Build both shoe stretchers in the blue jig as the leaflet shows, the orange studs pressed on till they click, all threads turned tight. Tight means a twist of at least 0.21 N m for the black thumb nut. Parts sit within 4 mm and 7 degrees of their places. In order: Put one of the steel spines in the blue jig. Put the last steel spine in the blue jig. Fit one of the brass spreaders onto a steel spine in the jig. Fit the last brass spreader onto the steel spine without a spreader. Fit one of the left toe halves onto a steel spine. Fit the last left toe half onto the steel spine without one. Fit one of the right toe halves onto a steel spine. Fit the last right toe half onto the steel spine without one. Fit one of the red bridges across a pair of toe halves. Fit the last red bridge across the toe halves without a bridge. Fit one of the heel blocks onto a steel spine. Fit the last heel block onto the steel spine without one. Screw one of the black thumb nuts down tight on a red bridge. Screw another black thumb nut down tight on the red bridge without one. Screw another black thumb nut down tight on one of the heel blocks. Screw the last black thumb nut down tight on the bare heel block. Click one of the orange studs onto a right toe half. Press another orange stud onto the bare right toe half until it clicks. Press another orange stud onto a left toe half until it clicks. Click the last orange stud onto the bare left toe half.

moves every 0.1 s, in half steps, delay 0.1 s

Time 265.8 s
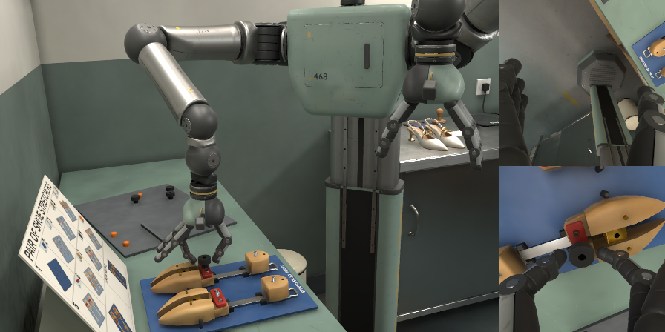C517 R469628501494600498404494473031t500475644i523601631m500523647r477601630e437510549 L572557446501600500411501545126t500576645i523426647m500426647r477426647e638467476

R499498503500474500500t500504500m500495500
R501498502t500504501i500502498m500495500
R501498502500500500500t500501501m500499500
Rt500506498i500501499m500488496r500500499
Rt500514495i500498501m500476490r500498502
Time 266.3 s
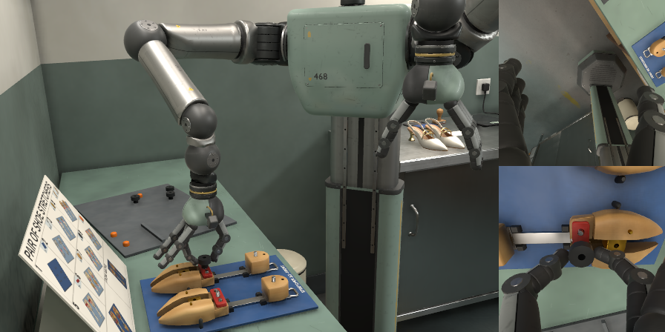C517 R468628501495600498408494462026t500477645i523600632m500521647r477601631e437509549 L572557446501600500411501545126t500576645i523426647m500426647r477426647e638467476

R501500502500508500500t500520491i500495504m500468484r500495504
R501500502500548500500i500494505r500494505
R501498502500594500500t500521492i500495504m500468485r500493505
R501498502500614500500t500520492i500496502r500493505
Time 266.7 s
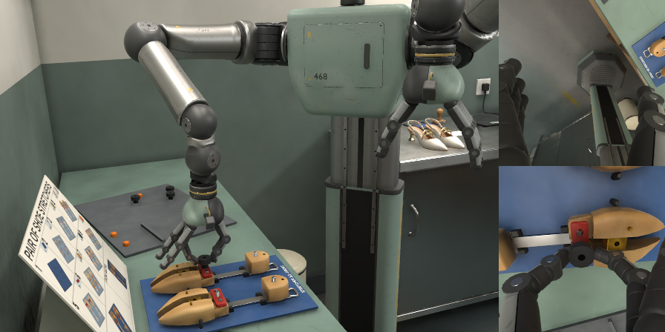C517 R468628501494600500400494496023t500478644i523593638m500519646r477594636e437512549 L572557446501600500411501545126t500576645i523426647m500426647r477426647e638467476

R501498502500618500500i500497502e503524498
R501498502500618500500r500495503
R501498502500618500500i500495503r500496503
R501498502500618500500
